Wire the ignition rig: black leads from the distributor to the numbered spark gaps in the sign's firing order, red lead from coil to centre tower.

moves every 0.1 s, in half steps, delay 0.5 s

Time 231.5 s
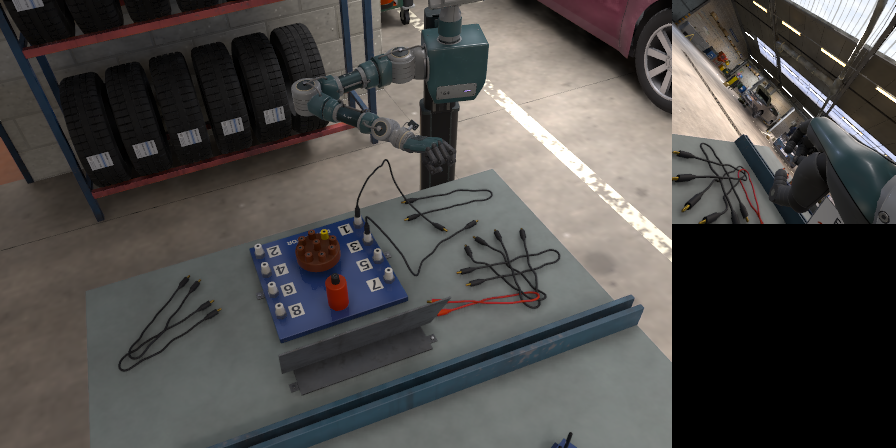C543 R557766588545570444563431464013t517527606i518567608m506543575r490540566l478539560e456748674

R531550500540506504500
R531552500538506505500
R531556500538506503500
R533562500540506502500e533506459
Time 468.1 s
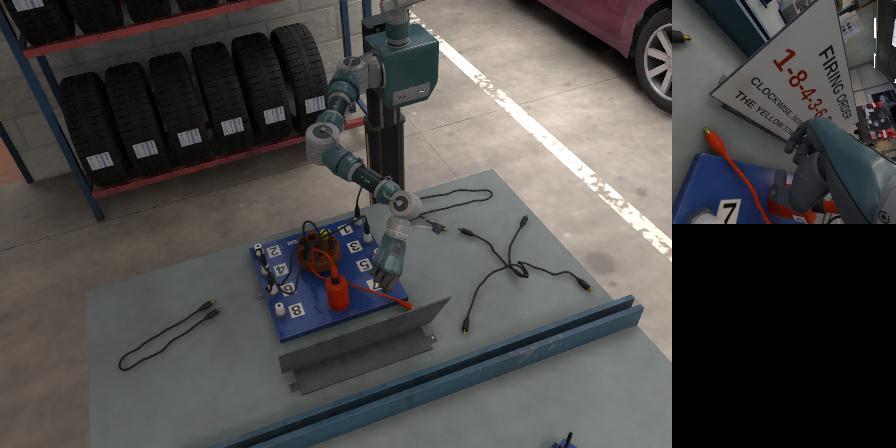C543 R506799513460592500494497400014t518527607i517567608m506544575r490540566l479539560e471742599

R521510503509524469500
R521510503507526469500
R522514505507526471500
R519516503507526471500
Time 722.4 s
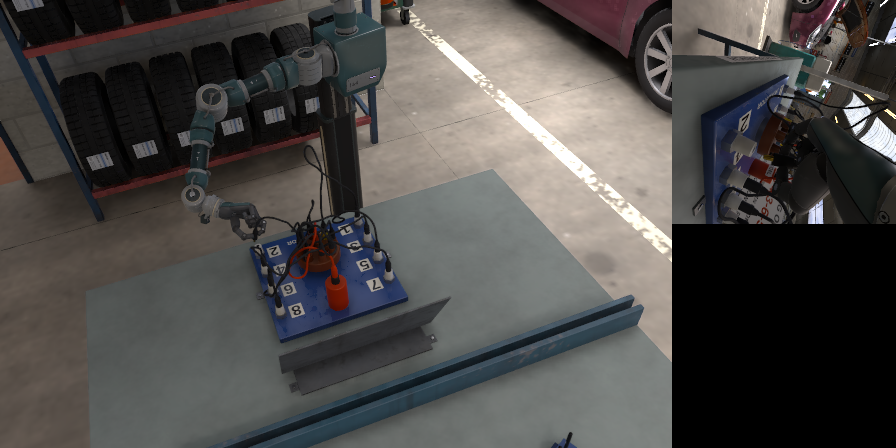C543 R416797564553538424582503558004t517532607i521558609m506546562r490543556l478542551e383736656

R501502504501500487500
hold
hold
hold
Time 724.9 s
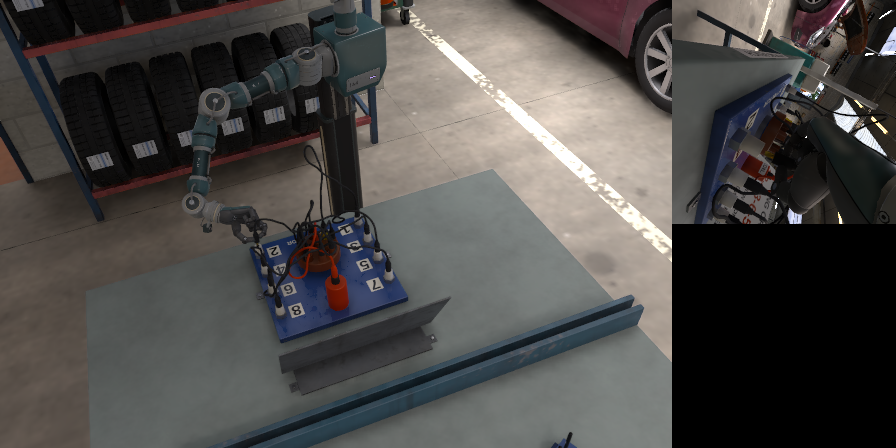C543 R416800564555525421581506558004t518532607i519558609m506546562r490543556l478542551e384737653

R501504504
R501508504
R501508504
R501508504
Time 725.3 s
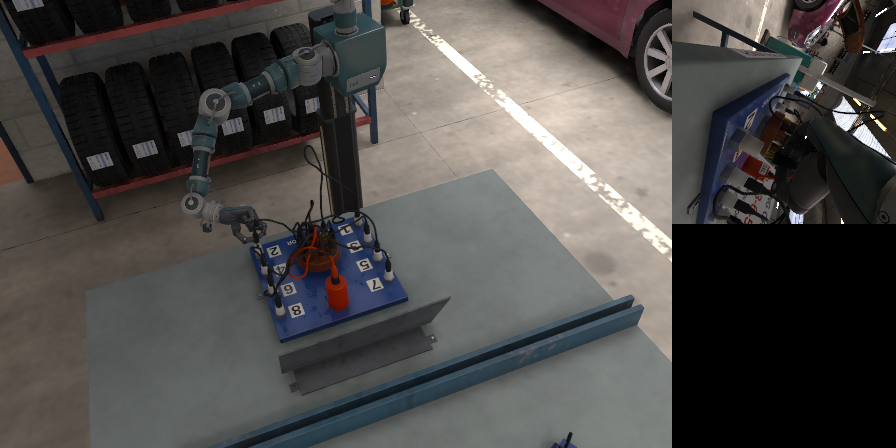C543 R416800564556527421581503559004t518532607i519558609m506546562r490543556l478542551e385737652

hold
hold
Rt500508495i502488493
Rt500509494i502486492
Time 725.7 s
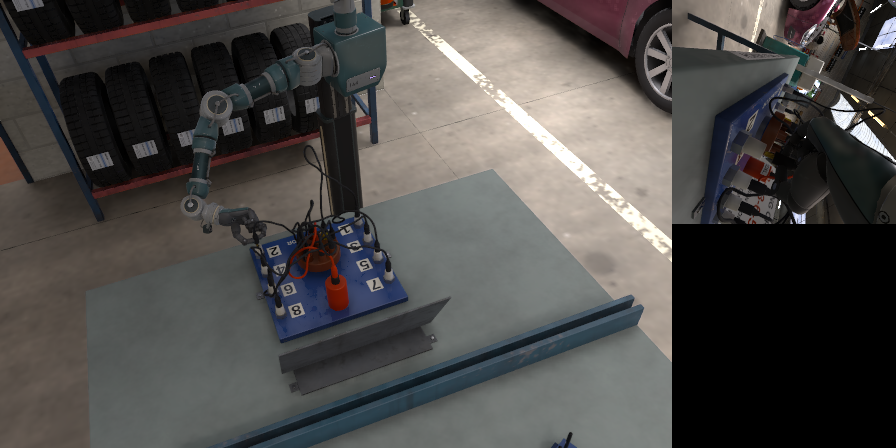C543 R415801564556528422581501559004t518532607i519558609m506546562r490543556l478542551e386738651

Rt501511494i502485491
R500502502t501513492i501483489
Rt502514492i502482488
Rt502515491i503481487
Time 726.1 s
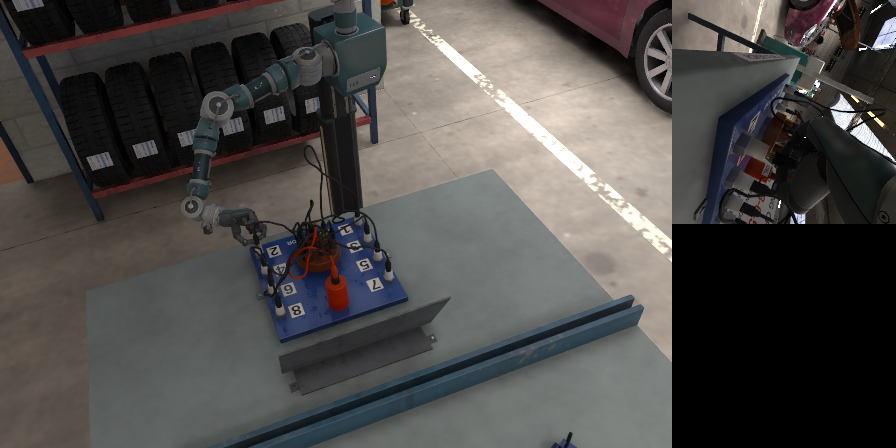C543 R415802564556528422581501559004t518532607i519558609m506546562r490543556l478542551e386739650

hold
R500502502i503482488
R499506502
R496514499
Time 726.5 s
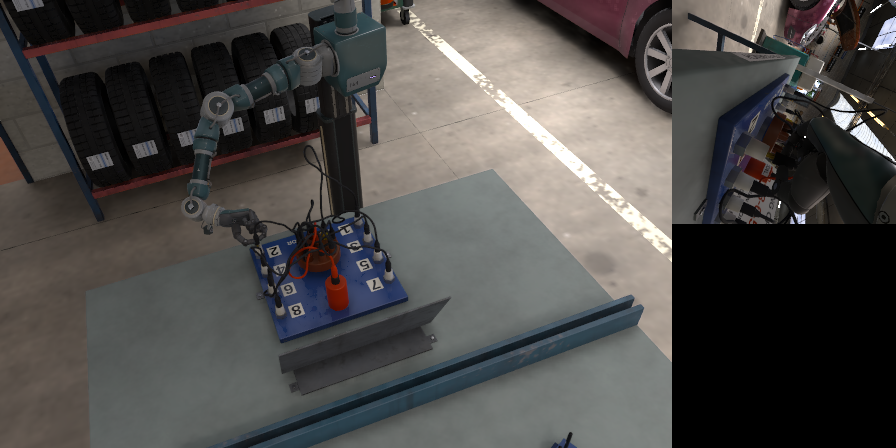C543 R416802564556528422581501559004t517533606i519558608m506545562r490543556l478542551e387739650

R491520498
R489524497
R489530499
R494524500
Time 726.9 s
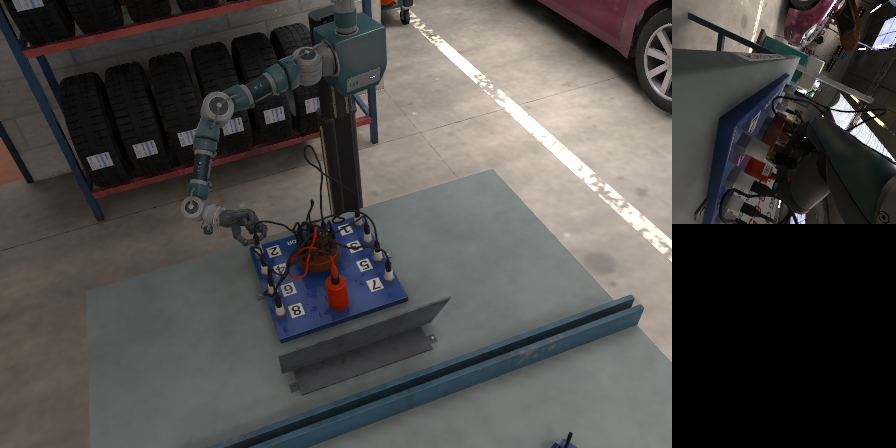C543 R416802564556528422581501559003t517533606i519558608m506545562r490543556l478542551e387739650

R496522501
hold
R495514497
hold
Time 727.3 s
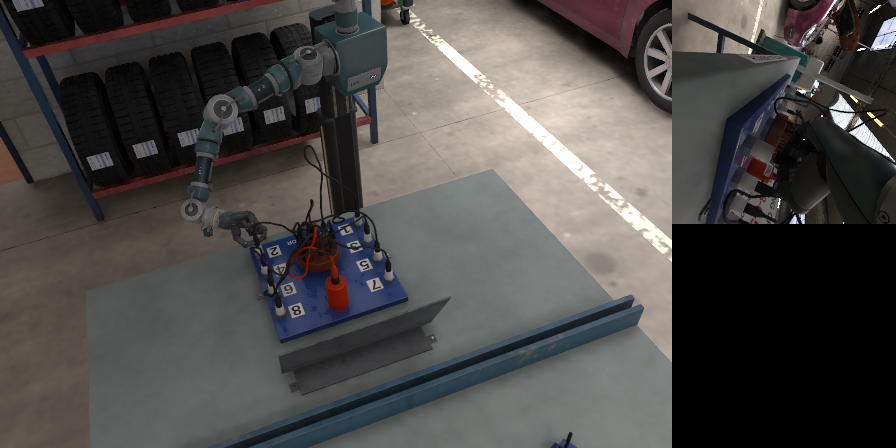C543 R415804563557527422581500559003t517534605i519559609m506546562r490543556l478542551e389741647

hold
hold
R497506505
R502498508
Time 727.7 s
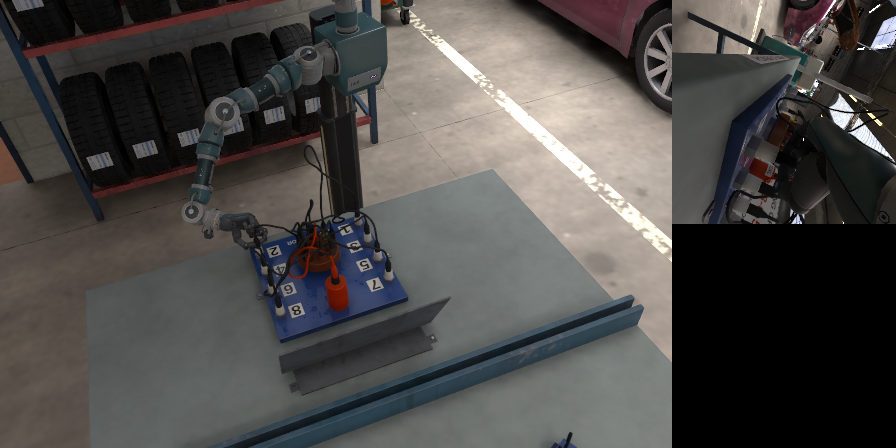C543 R415805563557527422581500559003t517535605i519559609m506546562r490543556l478542551e390742646

R504496507
hold
hold
hold
R500500506t501511495i502485491
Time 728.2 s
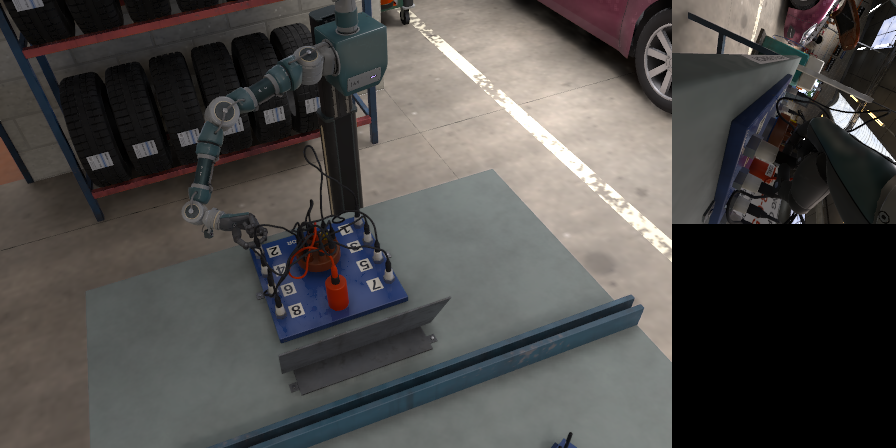C543 R415805563556528422581500559003t517535605i519559609m506546562r490543556l478542551e390742646

Rt500504498i500494497
Rt500499500i500501500
R501500506t500499500
Rt500498500i501501499
Rt500497500i500501499
Rt500494501i499506499m500499502r500499501l500499501
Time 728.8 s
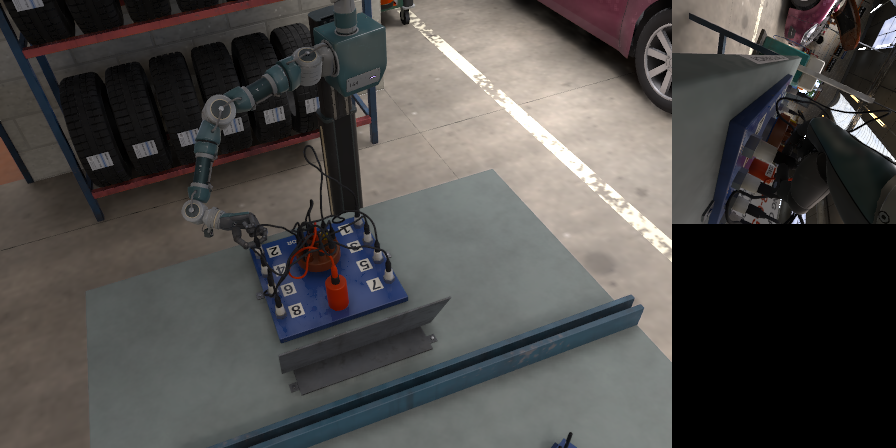C543 R415805563556528422581501559003t518534605i519559609m506546562r490543556l478542551e388740648

Rt500492500i499507499m500498506r500499502l500499504
Rt500495500i499505499m500498507r500498506l500499503
Rt499500500m500499507r500499504l501498506
Rt500502500m500500506r500497504l500500503
Rr500498503l500500503
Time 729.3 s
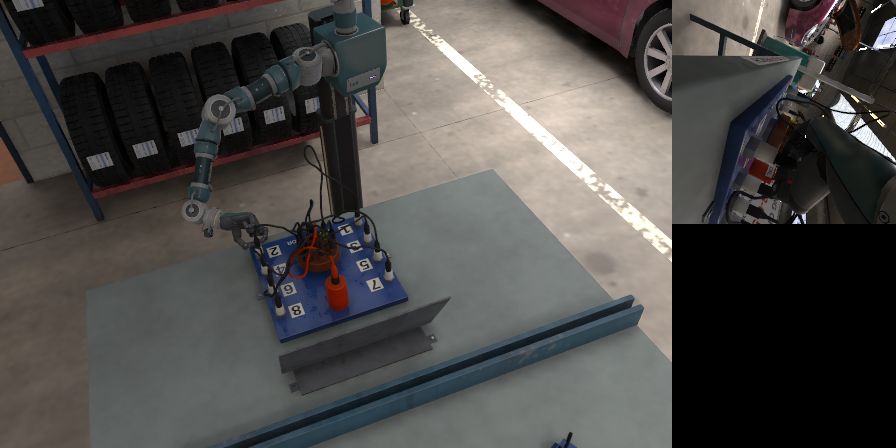C543 R415805564556528422581501559008t518531606i519562609m506545563r490543556l478542551e388740648

R500496506r500499503l500500502
R492492517i500499500m500500502r500500502
R479486532m500500502r500500502
R458480548m500500501r500500502l501500501
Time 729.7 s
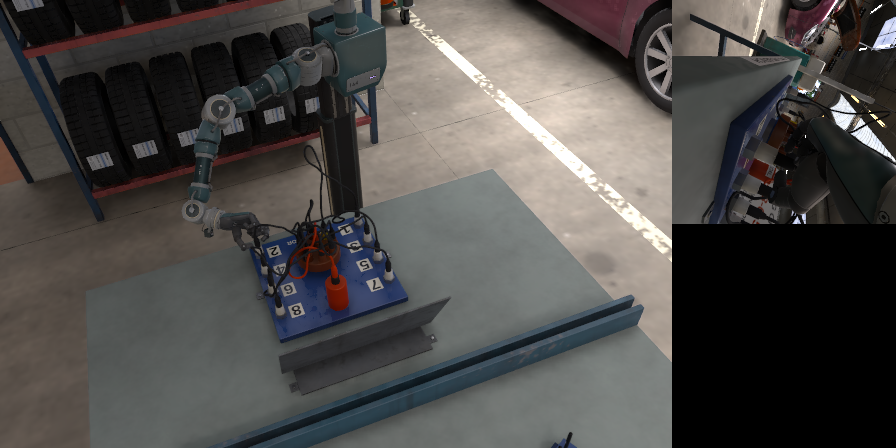C543 R415805564556528422581501559015t517526606i518568608m506543570r490541561l478539556e388740648

R444476556r500501501
R436480549r500501501
R438484539
R451488527
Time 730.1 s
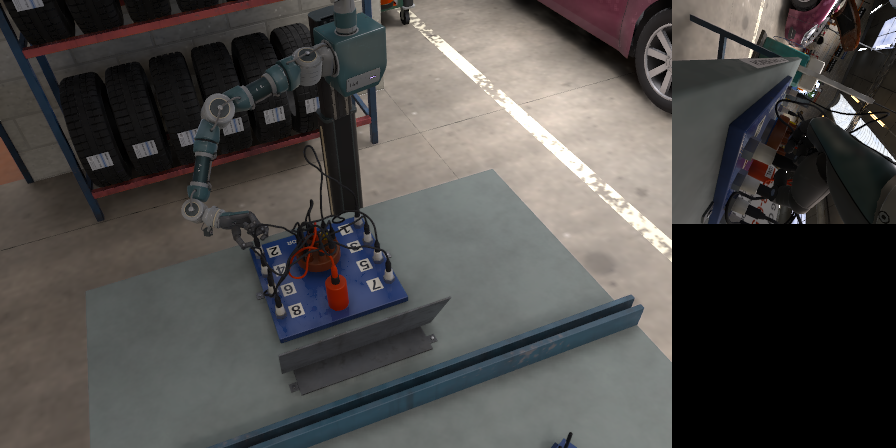C543 R414805565556528422581501559013t517527606i518567607m506543574r490539564l478539559e387740649

R466490519
R485494512
hold
R503498503
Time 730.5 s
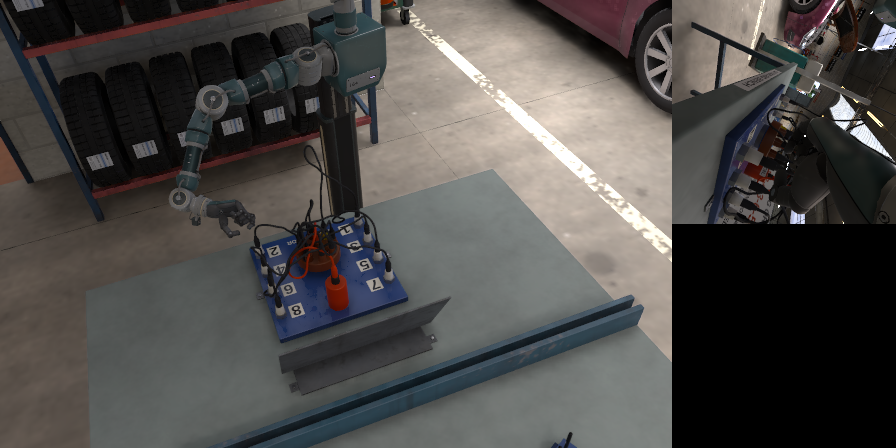C543 R403801575556528422581501559013t517527606i518567607m506543574r490540566l479539559e382736657

hold
hold
hold
hold
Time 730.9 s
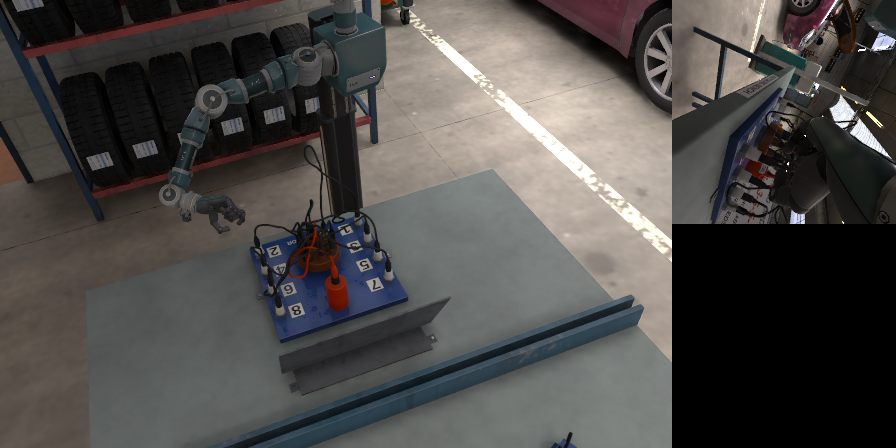C543 R396800578556528422581501559013t518527606i518567607m506543574r490540566l479539559e381736658

hold
hold
hold
hold
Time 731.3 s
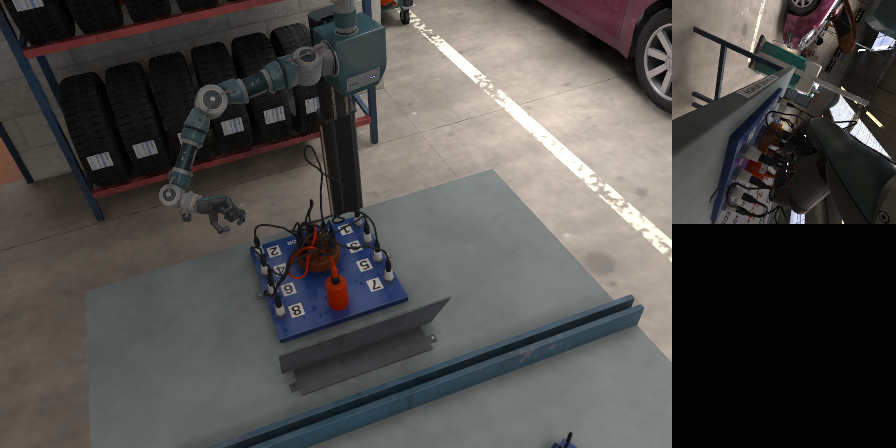C543 R396800578556528422581501559013t518527606i518567607m506543574r490540566l479539559e381736658

hold
hold
hold
hold
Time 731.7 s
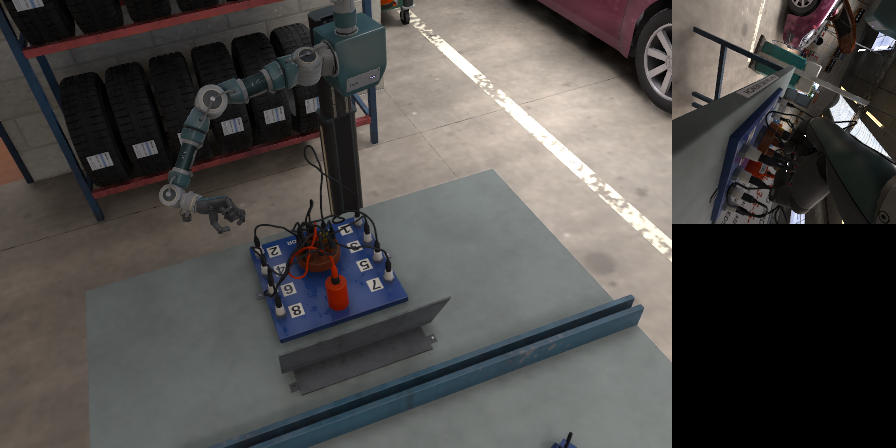C543 R396800578556528422581501559013t518527606i518567607m506543574r490540566l479539559e381736658

done
